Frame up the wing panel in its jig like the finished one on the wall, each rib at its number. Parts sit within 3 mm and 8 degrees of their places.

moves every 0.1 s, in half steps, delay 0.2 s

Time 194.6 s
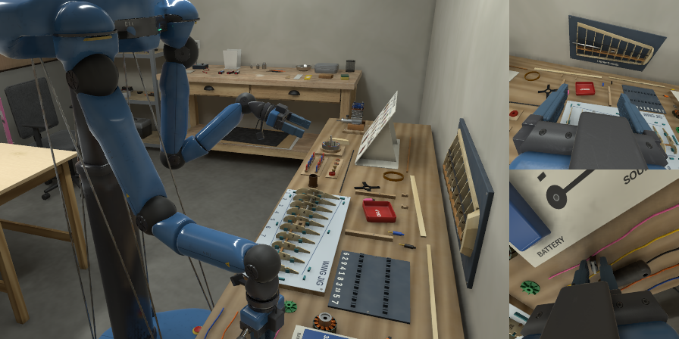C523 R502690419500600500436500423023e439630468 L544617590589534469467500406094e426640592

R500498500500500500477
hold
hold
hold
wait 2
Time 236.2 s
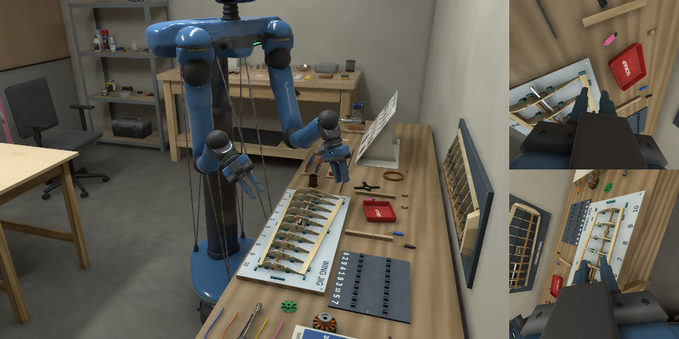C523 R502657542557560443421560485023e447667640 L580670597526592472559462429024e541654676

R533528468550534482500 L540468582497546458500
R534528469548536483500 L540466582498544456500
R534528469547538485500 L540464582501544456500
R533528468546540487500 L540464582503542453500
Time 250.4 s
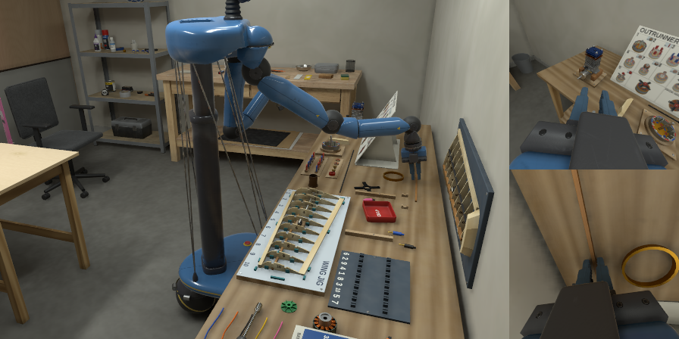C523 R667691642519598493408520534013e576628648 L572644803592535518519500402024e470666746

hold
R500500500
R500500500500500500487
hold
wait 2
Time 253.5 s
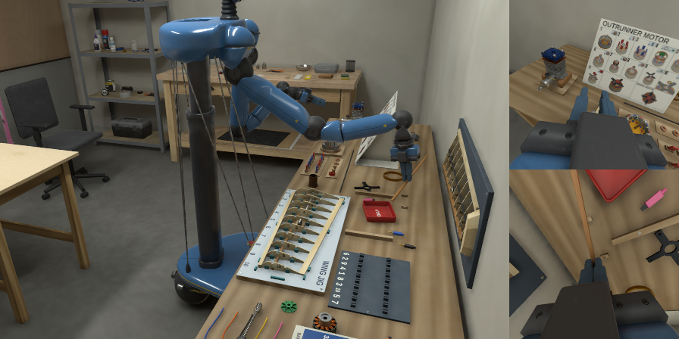C523 R639674599517598488420521557006e554629629 L592643778594534493493500400024e478666750

B498504477
B498502490
B498501488
B496502474
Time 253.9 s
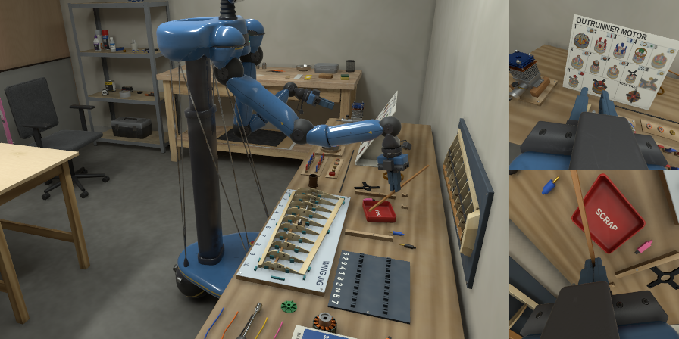C523 R624674582515598486428521566006e543629621 L599643765592534482481500402024e482666751

B494505457
B492507445
B491508437
B490508434
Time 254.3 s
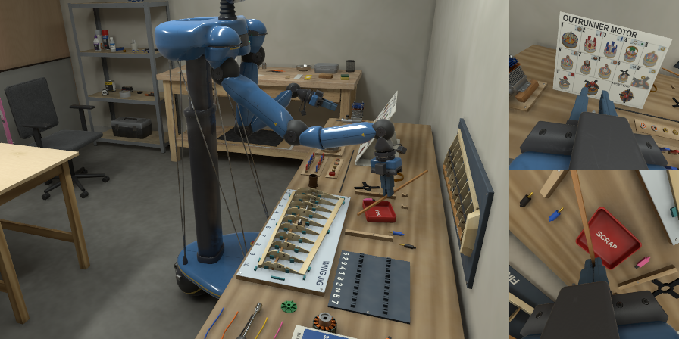C523 R613674571514598485433521572006e534629617 L602644756590535475473500404024e484666751

B491507435
B492507441
B493506452
B495504465
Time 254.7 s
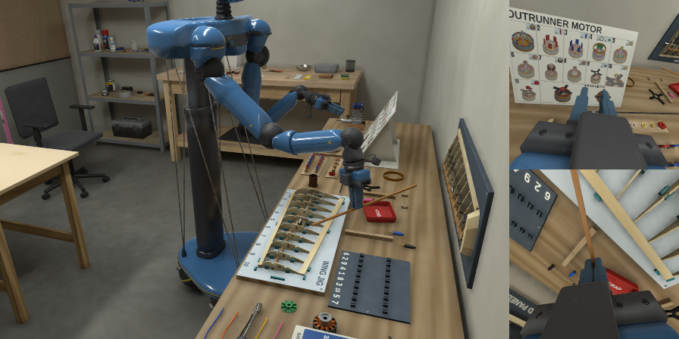C523 R579674549511598482449521584006e512629610 L605643733584534457454500411024e489666751

B498502481
hold
hold
hold
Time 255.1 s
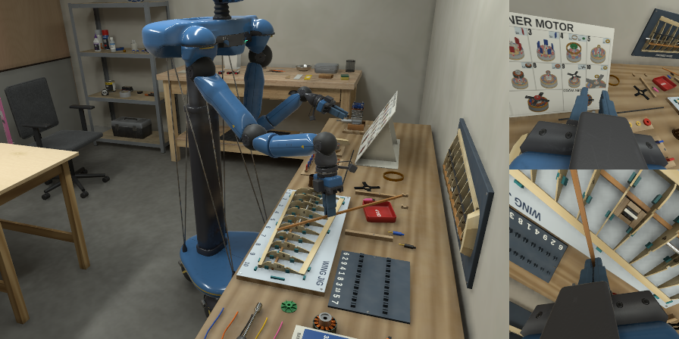C523 R558674540509598481459521589006e498629607 L605643719578534448445500417024e492666751

hold
hold
R477496498501484497500
R454494497501468497500
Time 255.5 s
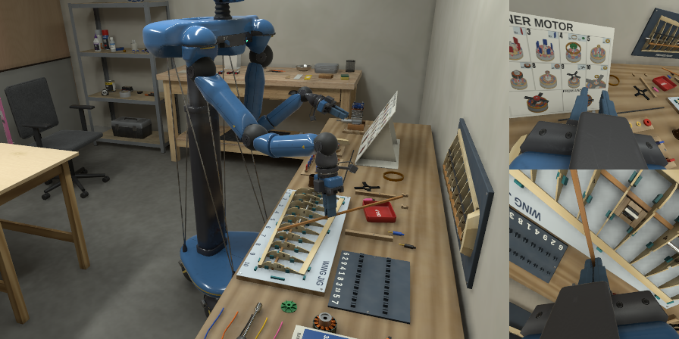C523 R559674540508598481459521589006e499629607 L606644719578535448445500417024e492666751

R432498495499454496500
R416502494498442494500
R411504493497438492500
R413502493494438492500
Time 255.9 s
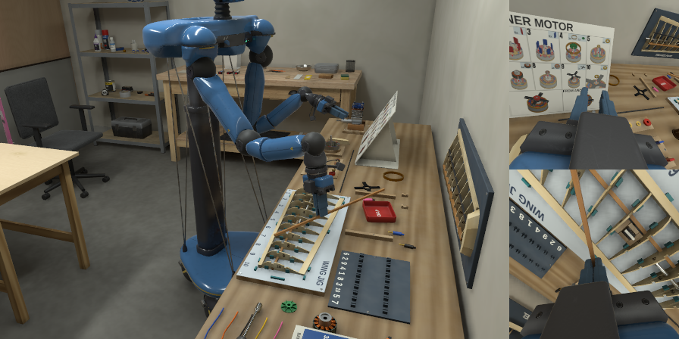C523 R550673539515598483440522577006e491636608 L606644719578535448445500417024e492666751

R423506494493446493500
R437512496494456494500
R464522497498474497500
R487528499499490498500
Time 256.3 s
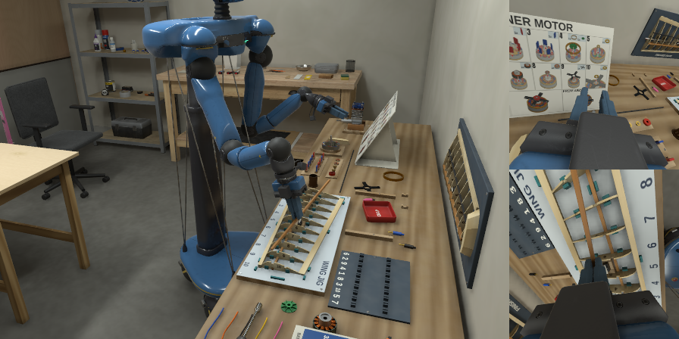C523 R529675537528595490413530539006e475646609 L605643719578534448445500417024e492666751

R497520499
hold
hold
hold
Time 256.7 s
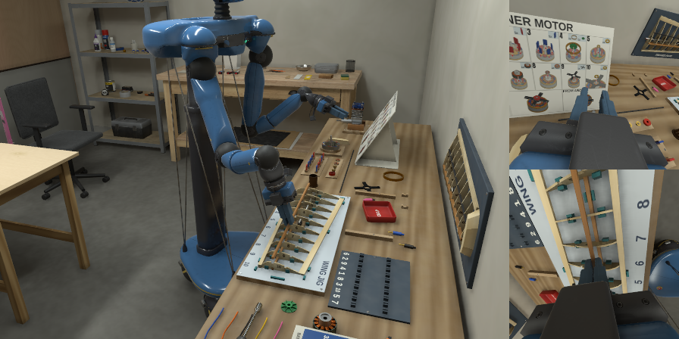C523 R526679537530595491410531531006e473647610 L606644719578535448445500417024e492666751

hold
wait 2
R502506499
R502514499
R500514500
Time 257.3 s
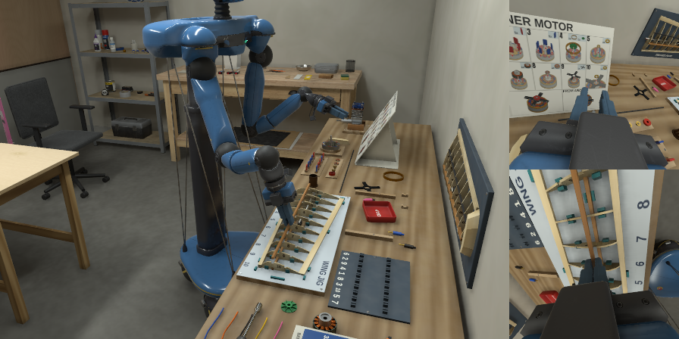C523 R526680537530595491410531531006e473647610 L606644719578535448445500417024e492666751

R500510500
R498504501
R496500501
R496500501
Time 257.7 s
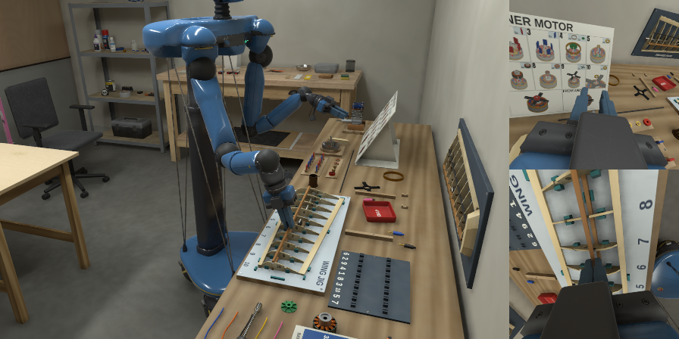C523 R526682537530595491410531531006e473647610 L606643719578535448445500417024e492666751

R497502502501500502500
R498502501503500512500
R500502500507498524500
R502502499510500529500
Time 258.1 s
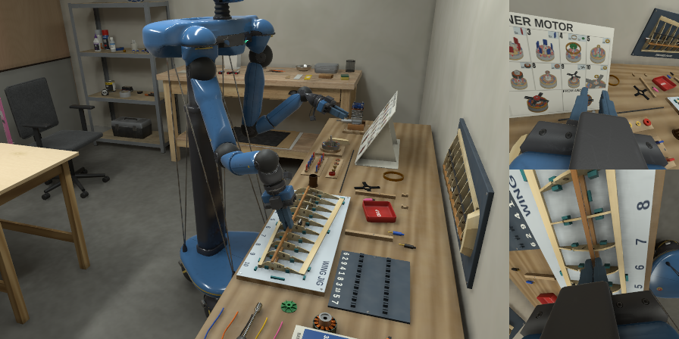C523 R525682537529595492410530531006e473648610 L606643719578535448445500417024e492666751

R502504499510500529500
R503504501507500517500
R500502500
R500502500500500500500
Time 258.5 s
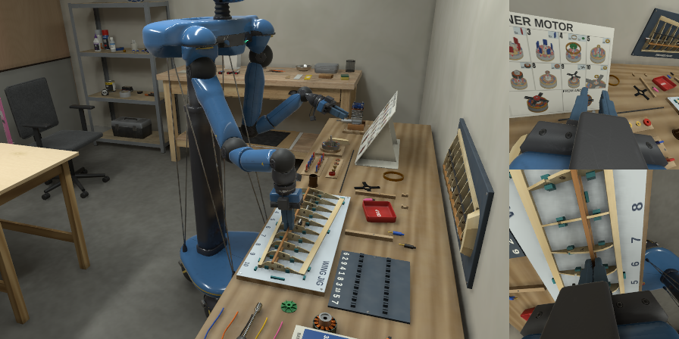C523 R526683537508600499406508532006e480641605 L606644719578535448445500417024e492666751

hold
hold
hold
hold
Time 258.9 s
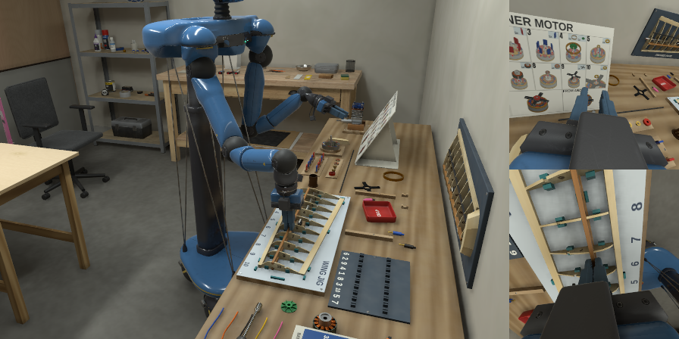C523 R526683537508600499406508532006e481639605 L605643719578534448445500417024e492666751

R500500500500500500510
R500500500500500500507
hold
hold
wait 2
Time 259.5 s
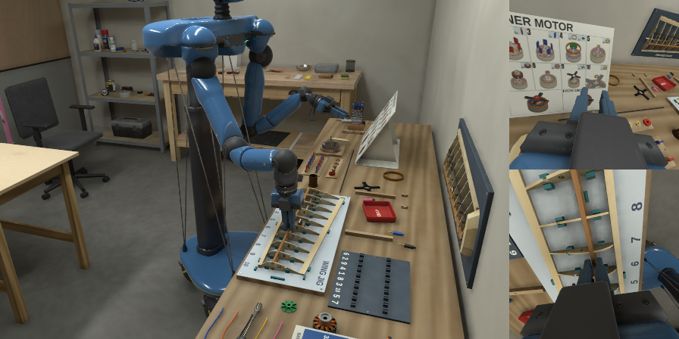C523 R526683537507600499406507532016e481639605 L606644719578535448445500417024e492666751

hold
hold
R501480504499500498514
R505462511
R525464534498500497500
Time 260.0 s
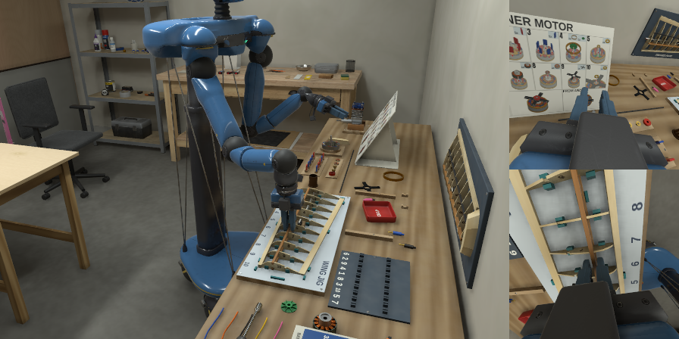C523 R526683537508600499406508532013e481639605 L606643719578535448445500417024e492666751

R546474561496500493500
R558486579494500492500
R563492586494500492500
R562498588494500492500
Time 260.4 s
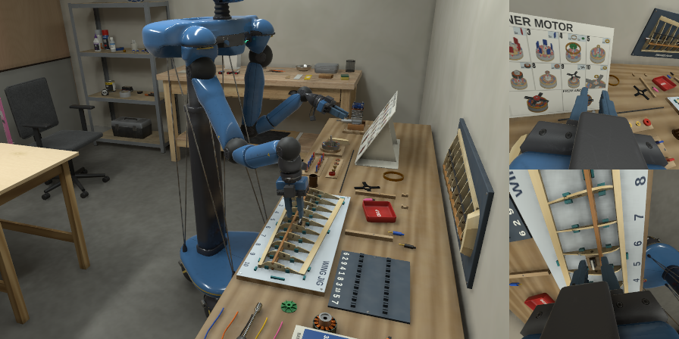C523 R535676549513599495406513532027e483645612 L606643719578535448445500417024e492666751

R559500588496500491500
R559502588497500492500
R560502590498500494500
R559502591499500496500
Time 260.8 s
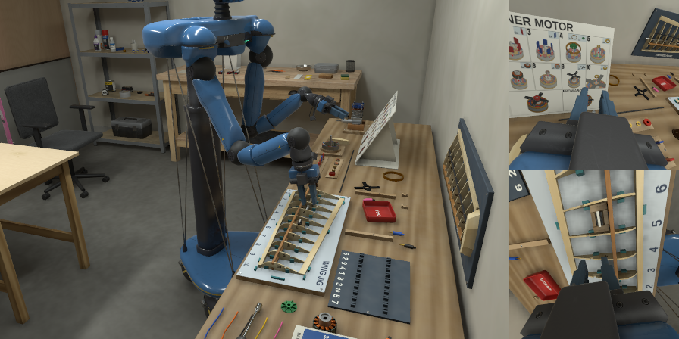C523 R547675566518598492407520532027e484650622 L606644719578535448445500417024e492666751

R555502593498500497500
R555500593
R553500592
R552498595
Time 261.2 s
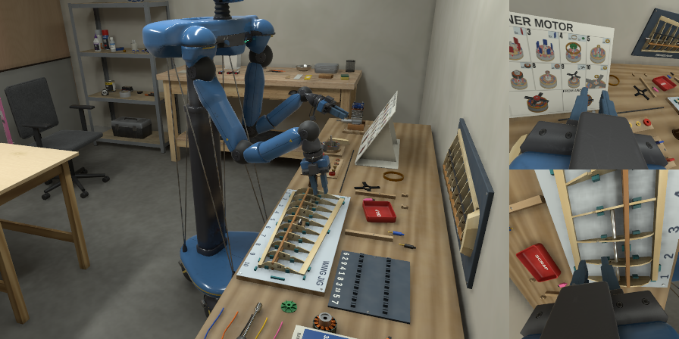C523 R561676589521597490408523531027e488653634 L606644719578535448445500417024e492666751

R552498595502500499500
R550498596
R549496597
R548496596502498503500
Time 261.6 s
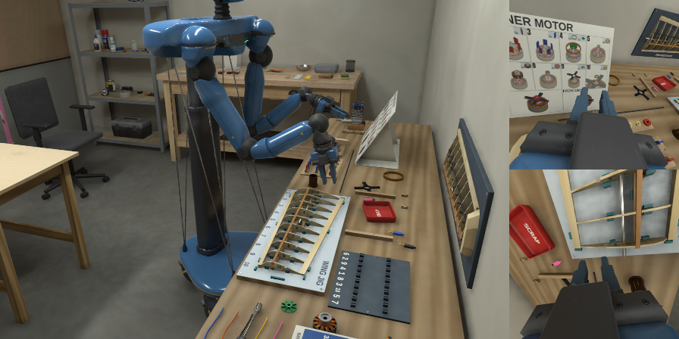C523 R571676608521597490408523532027e491653641 L606644719578535448445500417024e492666751

R546496597503498505500
R544496598503500505500
R543496599503500505500
R543494599503500505500
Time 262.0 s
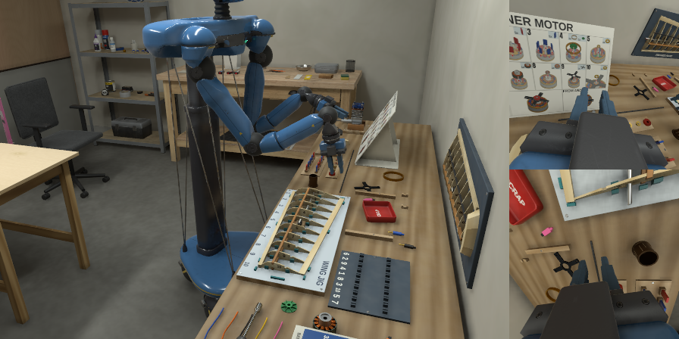C523 R581675630519598491407520531027e498651649 L606644719578535448445500417024e492666751

R542496597503500505500
R540498599504500507500
R541498600504498507500
R541502600504498507500
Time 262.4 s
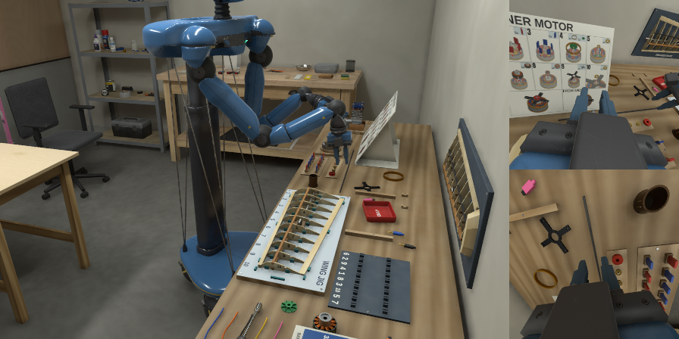C523 R591674652514599493406515532027e506645657 L606644719578535448445500417024e492666751

R538508595506500508500
R530520576504500507500
R522530550502500503500
R512532525
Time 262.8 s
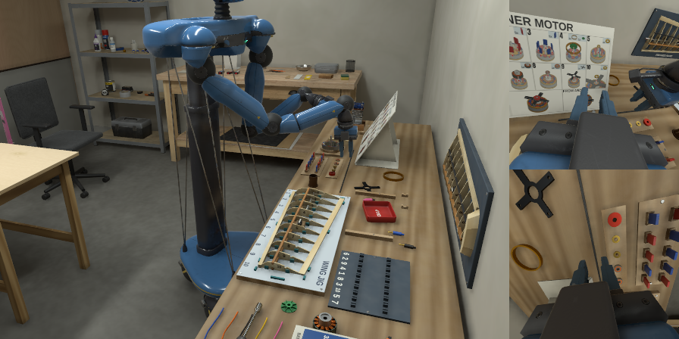C523 R599676674508600497406508532027e516635667 L606644719578535448445500417024e492666751

R504526507
R499516498
hold
hold
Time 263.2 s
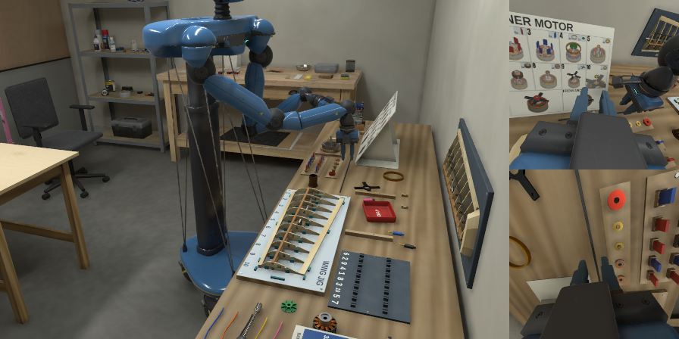C523 R602682679507600497405507532027e519631670 L606644719578535448445500417024e492666751

hold
hold
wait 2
R502516499501500502484
R503534501
